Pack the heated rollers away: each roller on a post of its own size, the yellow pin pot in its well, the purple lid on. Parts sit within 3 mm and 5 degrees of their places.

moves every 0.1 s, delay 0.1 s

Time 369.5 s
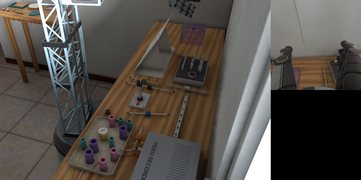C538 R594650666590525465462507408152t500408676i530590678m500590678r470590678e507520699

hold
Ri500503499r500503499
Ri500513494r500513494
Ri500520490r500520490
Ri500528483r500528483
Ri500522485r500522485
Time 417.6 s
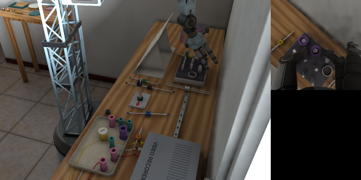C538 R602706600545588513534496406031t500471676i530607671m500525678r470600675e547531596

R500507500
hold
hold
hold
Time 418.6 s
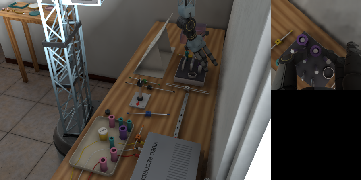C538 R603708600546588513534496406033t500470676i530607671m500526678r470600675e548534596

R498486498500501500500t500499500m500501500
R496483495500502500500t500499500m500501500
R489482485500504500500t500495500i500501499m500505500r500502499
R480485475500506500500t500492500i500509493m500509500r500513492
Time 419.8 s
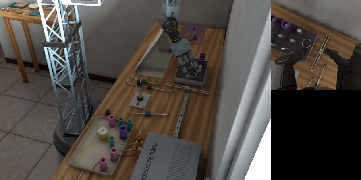C538 R576699564548588498502496400055t500460676i530623658m500538678r470619662e540523581

R467501456500513500500i500503497r500505496e492502476
R467501457500513500500r500503497e491503476
R467501457499513500500r500505496
R468501457499514500500r500502498
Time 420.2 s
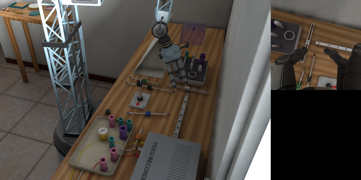C538 R561700544546588489483496402055t500460676i530622659m500538678r470623659e537524570

R468501456500514500500
R467502456500514500500e487503472
R467501456500514500500e488503476
R467501458500514500500e486503475
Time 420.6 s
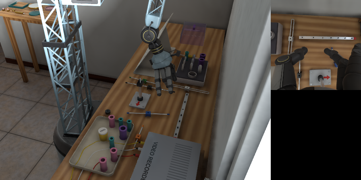C538 R548700525543588479463496407055t500460676i530622659m500538678r470625657e531525558

R467501458499514501500
R467501456499514501500
R468501456500514500500
R468501456500514500500e481503475
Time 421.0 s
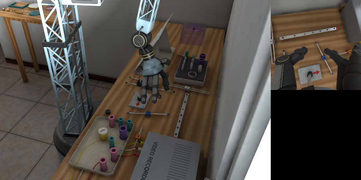C538 R534701506537588471444496417055t500460676i530622659m500538678r470625657e524526547

R467501457500514500500e483504478
R468501458500514500500
R468501456499514500500
R467501455499513500500
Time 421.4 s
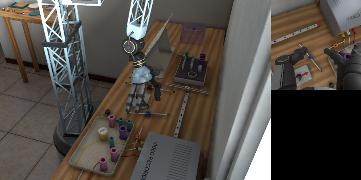C538 R520701487530588464428497430055t500460676i530622659m500538678r470625657e515527535

R467501456500513501500
R468500457500513501500e479504480
R468500457499513500500e480505482
R468501457499512500500e478506481
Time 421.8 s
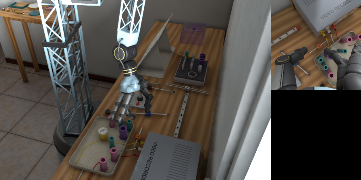C538 R506702468523588459416496445055t500460676i530622659m500538678r470625657e505528525

R467501456500512500500e476506480
R467501456500511500500e476506481
R469502458500510500500e475508481
R471503461499510501500e475509482
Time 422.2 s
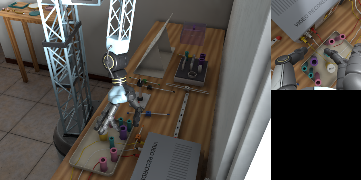C538 R492703449515588456408496461055t500460676i530622659m500538678r470625657e494531516

R474505466499509501500e480511485
R479509472500507500500e484514487
R485512479500505500500
R490513486499503500500
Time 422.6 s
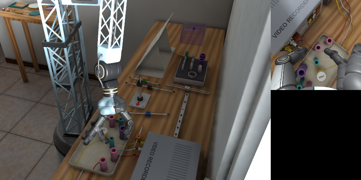C538 R482706435510588454404496472055t500460676i530622659m500538678r470625657e484536509

R494512493499502500500
R499508497
R500504500
hold
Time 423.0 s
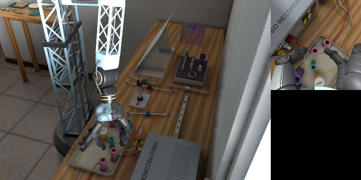C538 R480710432509588454403496474055t500460676i530622659m500538678r470625657e482541506

hold
hold
hold
R501506501t500504500i500502498m500496500
R501512501t500507500m500493500
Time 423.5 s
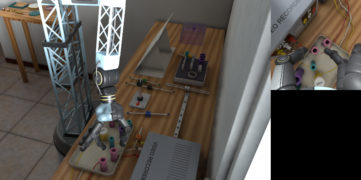C538 R480711432509588453403496474055t500460676i530622659m500538678r470625657e483542506

R501517501t500510500m500490500
R500518501t500511500i500503497m500489500
R500515501t500512500m500488500
R500509500t500502499m500497499
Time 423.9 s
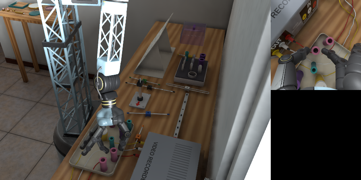C538 R480718432508588454403496474034t500470676i530621660m500527678r470625657e484548505

Rt500505499i500502498m500493498r500497503
R500501500t500502500i500504497m500496499r500499500
R500500500t500505499i500502498m500492498r500497503
Rt500508498i500498502m500489497r500494505
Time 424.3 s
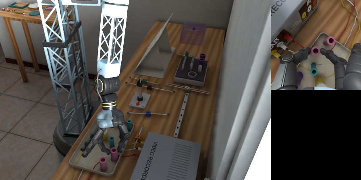C538 R480720432509588453403496474026t500474676i530622660m500523678r470622659e484550504

Ri500492506m500488496r500493506
Rr500492506
R500499500i500492506r500492506
R500496500i500492505r500493505
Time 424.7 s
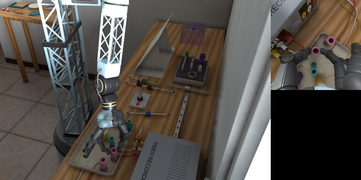C538 R480720432509588453403496474024t500475676i530615665m500522678r470614666e484550504

R500491500i500492505r500493505
R500483500i500492505r500495503
R500475501i500492505r500498501
R502468504i500492505e500469509
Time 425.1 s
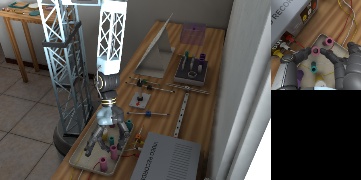C538 R480714432509588453403496474024t500474676i530606671m500522678r470606671e484547505

R506465510501499500500i500493503r500498501e503467512
R514467522500498500500i500496502r500496502e512466518
R520472533500497500500e521470523
R526480541500497500500i500497501r500496502e530476527
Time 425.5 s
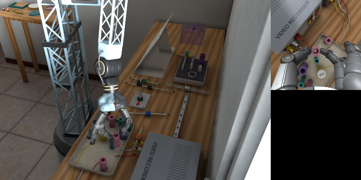C538 R484700439510588454404496472024t500474676i530598675m500522678r470604672e485533510

R529486544500497501500r500496502e533482529
R530491546500497500500e534486530
R529493547501497500500r500496502e534489531
R529494547501496500500
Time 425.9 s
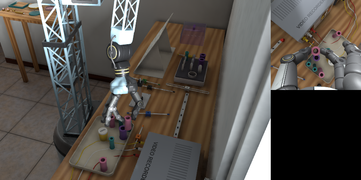C538 R496695458512588454405496468024t500474676i530595676m500522678r470600674e499524523

R530495546500496500500
R529496546500496500500
R529496546500496500500e531494536
R529495546500496500500
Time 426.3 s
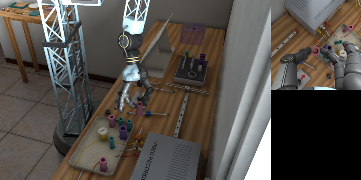C538 R508692478515588455407496462024t500474676i530595676m500522678r470598675e512520536

R530495547500496500500
R529496547500496500500
R528496546500496500500e525495541
R529495546500496500500e524495544
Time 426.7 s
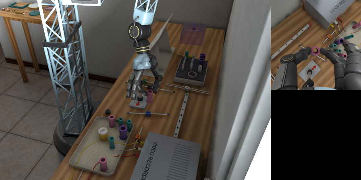C538 R520690498517588456410496457024t500474676i530595676m500522678r470598675e524518553

R530495547501496501500e520494544
R530496547501495500500e518494544
R529495546500495500500e516495545
R529495546500496500500e514495546
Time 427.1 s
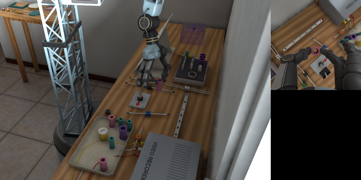C538 R533688519520588457413496451024t500474676i530595676m500522678r470598675e533516572

R529495547500496500500
R529496547500496500500
R529496546500495500500
R530495546500495500500e505496550
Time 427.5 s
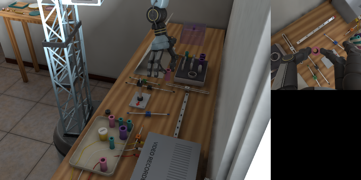C538 R545686539522588459416496446024t500474676i530595676m500522678r470598675e538513592

R530495546500496500500e503496552
R529495547500496500500e501497551
R529495546500496500500e499497551
R529495546500496500500e497498551
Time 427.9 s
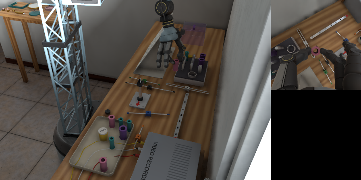C538 R558684559525588460420496440024t500474676i530595676m500522678r470598675e540511614

R529495547500495500500e495499550
R529495547500495500500e493500550
R529495546500496500500e491502551
R529495546500497500500e489504551
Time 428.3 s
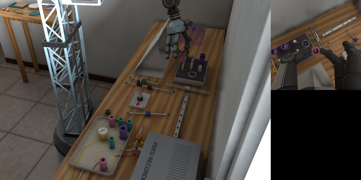C538 R570682579527588462424495435024t500474676i530595676m500522678r470598675e537511636

R529496546500497499500e487505551
R529497547500496499500
R529498546500496500500
R528502544500497500500
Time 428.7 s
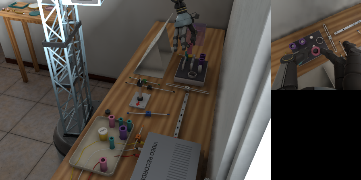C538 R582681599530588463427496432024t500474676i530595676m500522678r470598675e532513658

R526507542500497500500
R522513535500497499500
R517517526
R510520515500498500500
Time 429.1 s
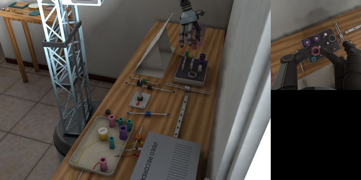C538 R592685616531588464430496429024t500474676i530595676m500522678r470598675e528521675

R505519508
R502515502
R501510500
hold
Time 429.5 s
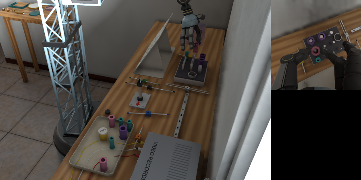C538 R595692619531588465431495428024t500474676i530595676m500522678r470597675e529529679

hold
hold
R499500500
hold
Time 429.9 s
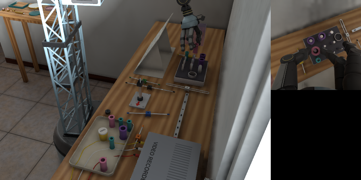C538 R595693619531588465431496428024t500474676i530595676m500522678r470597675e530530679

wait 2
R499503500
R498507500
R499509500
R500509500
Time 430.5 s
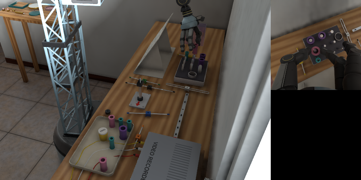C538 R594694619531588465431496428024t500474676i530595676m500522678r470597675e530531678

R499511500
R499513499
R500517499
R501520500
